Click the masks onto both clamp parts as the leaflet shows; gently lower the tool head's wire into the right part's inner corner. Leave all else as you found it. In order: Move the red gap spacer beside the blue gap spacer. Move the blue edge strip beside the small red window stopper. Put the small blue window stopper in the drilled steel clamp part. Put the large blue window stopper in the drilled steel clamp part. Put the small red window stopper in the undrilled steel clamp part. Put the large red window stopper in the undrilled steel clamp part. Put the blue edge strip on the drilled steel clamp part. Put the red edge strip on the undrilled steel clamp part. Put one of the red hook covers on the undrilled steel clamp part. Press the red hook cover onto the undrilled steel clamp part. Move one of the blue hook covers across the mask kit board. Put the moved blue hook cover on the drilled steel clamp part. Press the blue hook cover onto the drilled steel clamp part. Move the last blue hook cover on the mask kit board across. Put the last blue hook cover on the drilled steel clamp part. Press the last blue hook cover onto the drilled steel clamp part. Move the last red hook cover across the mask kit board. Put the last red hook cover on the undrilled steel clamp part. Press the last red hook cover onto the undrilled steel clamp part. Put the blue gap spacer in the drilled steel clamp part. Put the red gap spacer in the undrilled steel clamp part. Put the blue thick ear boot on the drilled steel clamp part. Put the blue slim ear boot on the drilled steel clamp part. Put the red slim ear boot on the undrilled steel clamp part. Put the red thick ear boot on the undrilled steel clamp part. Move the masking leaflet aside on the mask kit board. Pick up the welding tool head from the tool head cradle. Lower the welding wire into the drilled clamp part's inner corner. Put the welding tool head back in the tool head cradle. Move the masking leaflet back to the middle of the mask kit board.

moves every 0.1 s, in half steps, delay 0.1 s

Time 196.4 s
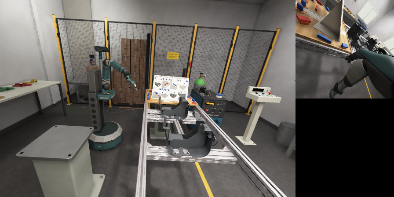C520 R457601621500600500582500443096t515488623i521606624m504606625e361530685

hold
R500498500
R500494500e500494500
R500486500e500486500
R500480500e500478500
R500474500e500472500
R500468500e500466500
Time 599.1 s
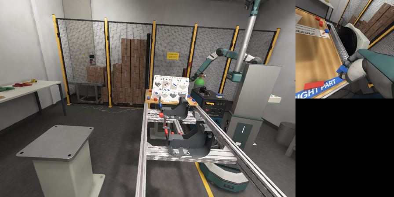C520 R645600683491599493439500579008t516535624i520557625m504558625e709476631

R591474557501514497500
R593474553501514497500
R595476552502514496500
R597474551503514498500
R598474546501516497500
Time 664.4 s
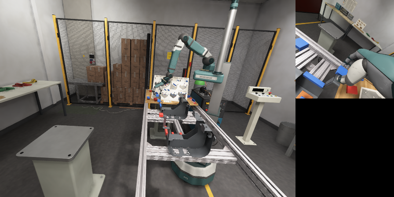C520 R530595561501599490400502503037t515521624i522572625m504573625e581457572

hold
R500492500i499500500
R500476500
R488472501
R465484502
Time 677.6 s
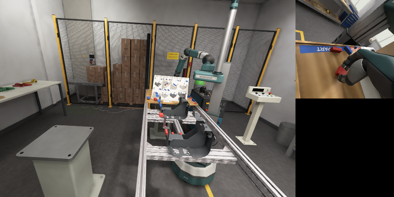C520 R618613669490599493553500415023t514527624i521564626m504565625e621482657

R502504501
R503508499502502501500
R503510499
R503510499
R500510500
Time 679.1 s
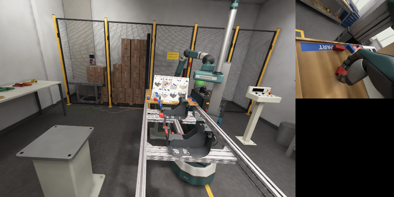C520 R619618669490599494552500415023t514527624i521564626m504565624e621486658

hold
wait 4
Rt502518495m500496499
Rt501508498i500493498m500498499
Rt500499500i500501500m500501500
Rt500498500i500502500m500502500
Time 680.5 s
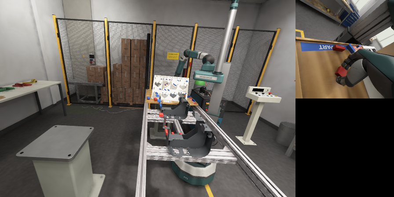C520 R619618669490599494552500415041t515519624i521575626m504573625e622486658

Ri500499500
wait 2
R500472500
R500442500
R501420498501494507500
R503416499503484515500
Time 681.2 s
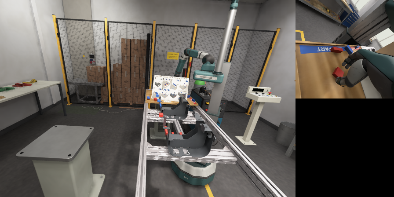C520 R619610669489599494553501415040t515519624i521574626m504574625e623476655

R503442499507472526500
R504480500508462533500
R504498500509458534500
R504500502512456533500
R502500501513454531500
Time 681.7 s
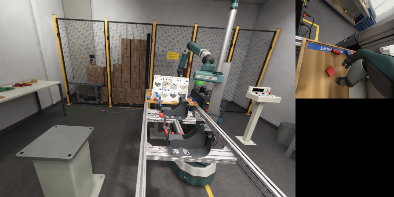C520 R619600669468594495571521433040t515519624i521574626m504574625e627464652

R503502499515452528500
R502502501516452526500
R502502501515452523500
R500500500516450522500
R500500500519450519500
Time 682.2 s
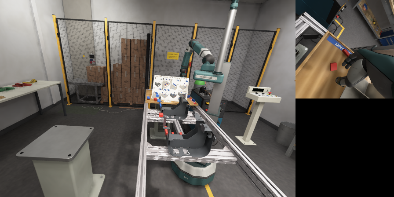C520 R619600669448584488583548473040t515519624i521574626m504574625e631459650

R499500502520450517500
R499500502520448515500
R499500502519448512500
R499500502520448510500
R497500501521448506500
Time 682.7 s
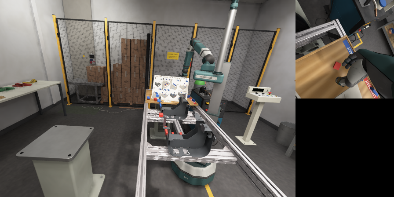C520 R619600669445579475577560522040t515519624i521574626m504574625e634456649

R497500501522448505500
R497498501521448502500
R497498501522448500500
R496498500523448498500
R496500500521448498500
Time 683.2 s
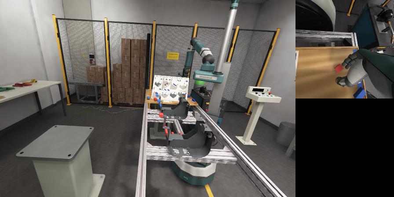C520 R619600669458584466549552570040t515519624i521574626m504574625e634454648

R494500499522448496500
R495498497523450494500
R495498497524450492500
R495498497525450490500
R495500497526450489500
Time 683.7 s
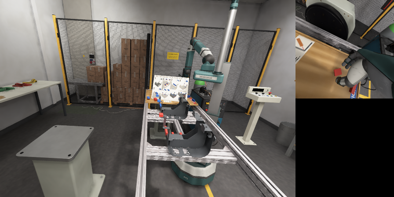C520 R618600669479593470510532594040t515519624i521574626m504574625e632455648

R493500496526452489500
R493500496525452486500
R494498495526452484500
R494500495528454485500
R495504493527456482500
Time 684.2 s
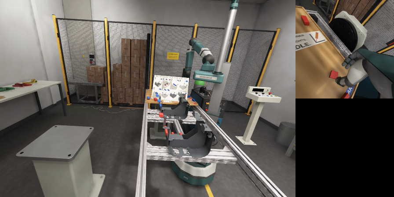C520 R618600669502599490469510595040t515519624i521574626m504574625e629457648

R496514494523462485500
R497526496518472487500
R499532497510484494500
R498530499
R498518499
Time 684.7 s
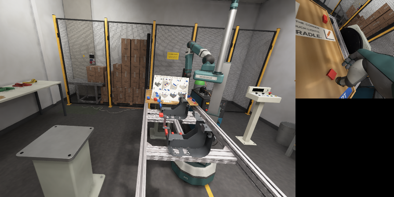C520 R618605669513599508446500584040t515519624i521574626m504574625e626466652

R500506500500500500500
hold
hold
R500510500t500496501i500504500m500504501
R500520500
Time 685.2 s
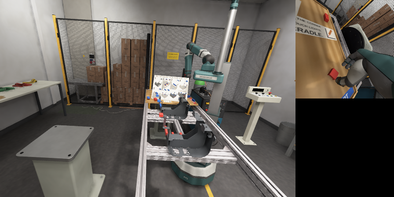C520 R618607669513599508446500584041t515518624i521575626m504575625e626467653

R500530500499502502500t500497500
R500538500
R500536500
R500530500
R501520498
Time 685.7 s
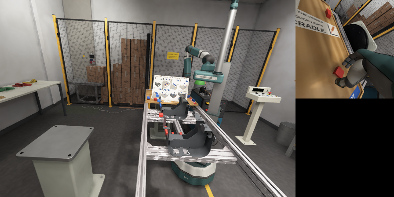C520 R618616669513599508447500585048t515515624i521578626m504578626e624476656

R500512500
R500506500
hold
R500500500
hold
Rt500506500i500495500m500494500
hold
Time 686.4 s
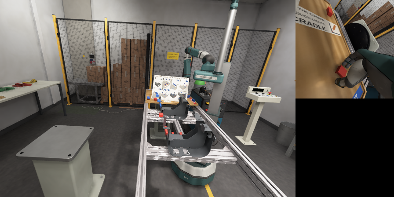C520 R618618669513599508447500585048t515515624i521578626m504578626e624478657

Ri500495500m500494500
Rt500504500i500494500m500494500
Rt500504500i500495500m500494500
Rt500504500i500494500m500494500
Rt500504500i500494500m500494500
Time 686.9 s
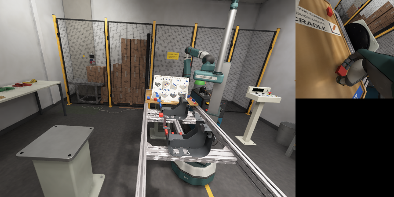C520 R618618669512599508447500585031t515523624i521569626m504568626e624478657

Rt500504500i500494500m500494500
Rt500501500i500494500m500497500
Rt500504499i500497499m500498499
Rt501512497i500494498m501496498
Rt502520494i499490496m501494497
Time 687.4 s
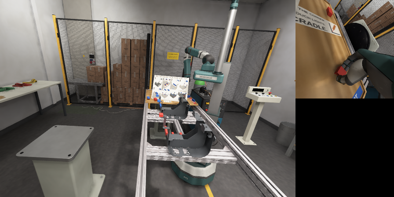C520 R618618669513599508447500585025t515524625i521564626m504564626e624478657

R500496500t502521494i499488496m501493497
R500472500t501521494i499487496m500492497
R500442500
R500410500
R500388500
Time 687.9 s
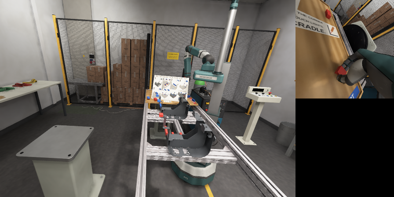C520 R618609669512599508447500585022t515526624i521564625m504563626e626466652

R500380500
R500380500
R501378503
R499378506
R495380511
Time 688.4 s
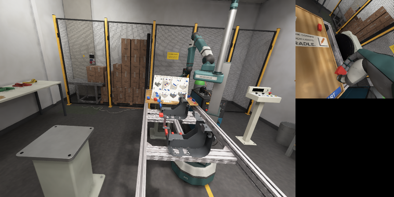C520 R617580669512599508447500585022t515526624i521563625m504563626e633440635

R488384510500498500500
R468392497500490500500
R440410481500482500500
R412446470498474499500
R389476470497470501500
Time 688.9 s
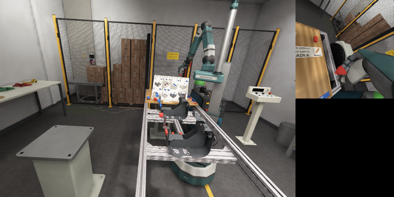C520 R608549668512599510439499579022t515526624i521563625m504563626e642421602

R380494472499470502500
R375500467499470502500
R376502457499470502500
R379502447499470502500
R384504436499470502500
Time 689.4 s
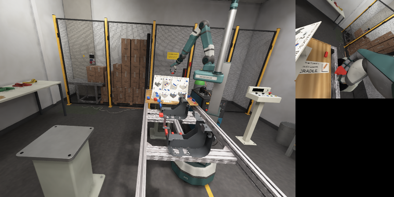C520 R578547659509599512419500559022t515526624i521563625m504563626e632423602

R387504431499470502500
R392502426499472502500
R394502421499472502500
R397502416499472502500
R403504409499474502500
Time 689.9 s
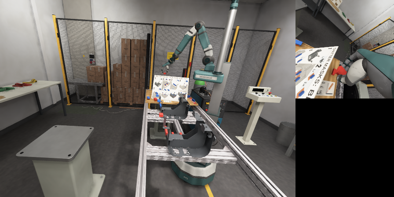C520 R550547642505599513407500536022t515526624i521563625m504563626e621426599

R413504402499474502500
R421504396499474502500
R425502392499474502500
R428502391499474502500
R430502387497476501500
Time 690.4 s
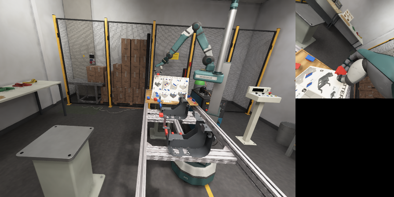C520 R531548620502599514401500515022t515526624i521563625m504563626e613428594

R435504386497476501500
R443504383499476502500
R452504379499476502500
R460504376499476502500
R468504374498476499500
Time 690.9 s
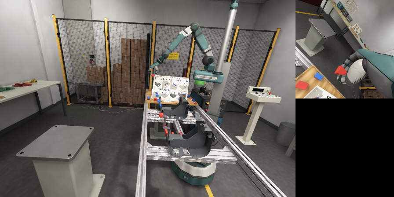C520 R515547591499599513400500492022t515526624i521563625m504563626e605432585

R473502374498476499500
R475502373499476502500
R478502372499478502500
R482504374497478501500
R489502373497478501500
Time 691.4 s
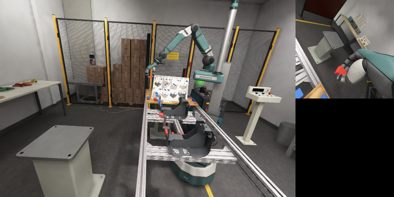C520 R507548556496599512405500469022t515526624i521563625m504563626e600437571

R499502371498478499500
R509502372498478499500
R519502375497478501500
R523500377497480501500
R524500375497480501500
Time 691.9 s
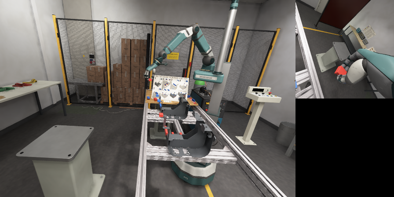C520 R507548526494599511412500452022t515526624i521563625m504563626e598440561

R524502375500478500500
R527502377500478500500
R531500379497480501500
R538500382498482499500
R547498382498480499500
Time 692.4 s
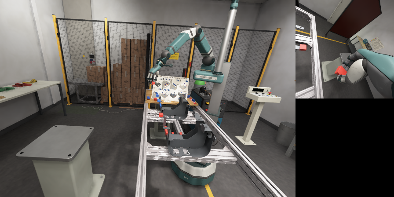C520 R513548494493599509423500436022t515526624i521563625m504563626e599445548

R554500386498480499500
R561500390497480501500
R567500395497480501500
R569498396500480500500
R567500395500480500500
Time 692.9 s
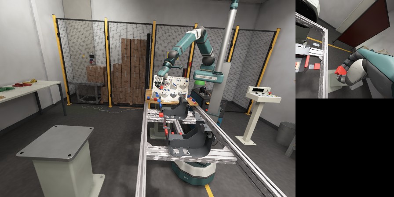C520 R529548461491599507438500422022t515526624i521563625m504563626e605451533

R568502393498482499500
R567506395498482499500
R561530408498484499500
R551560423498488499500
R533590449498492499500
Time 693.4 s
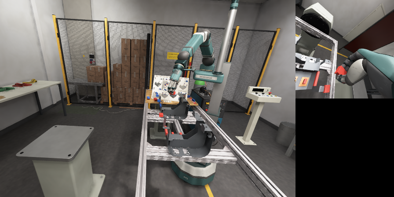C520 R544551437491599506450500413022t515526624i521563625m504563626e608458523

R515604479
R507594495
R502572501
R501540503499500502500
R501514503
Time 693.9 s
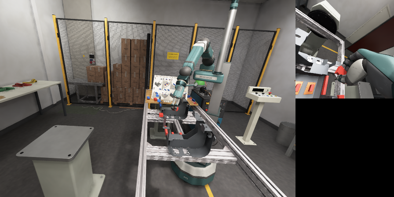C520 R548575430491599505453500412022t515526624i521563625m504563626e606475515

R500500500
hold
R500500500500500500500t503520495
B497500496
B491500490
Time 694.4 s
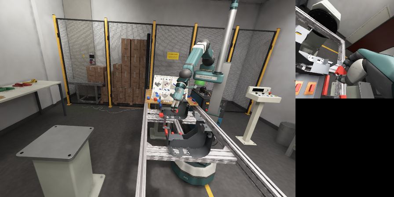C520 R548576430491599505453500412022t515526624i521563625m504563626e606475515

B484500484
B477500479
R502498501 B471501473
B465501466
B459501460
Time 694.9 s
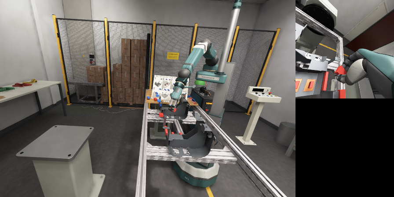C520 R545576435491599506445500416022t516526624i521564625m504563625e611475513

Rt501520494m500493498 B454502453
R502500501 B449502445
R499500502 B444503441
B440503436
B437504432
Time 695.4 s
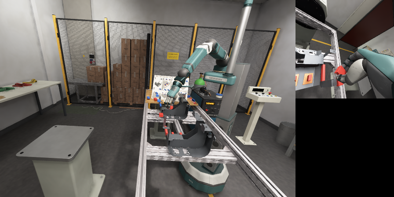C520 R541576446492599507430500429022t516526624i521564625m504563626e623475509

R500500500 B434504428
B431504426
B429505424
B428505420
B427505421
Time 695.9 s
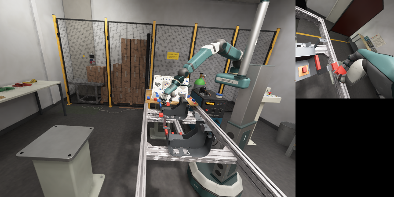C520 R539576461495599509413500451022t516526624i521564625m503563626e635475499

B427505422
Rt500520494 B427506421
B429506422
B431505426
B433505429
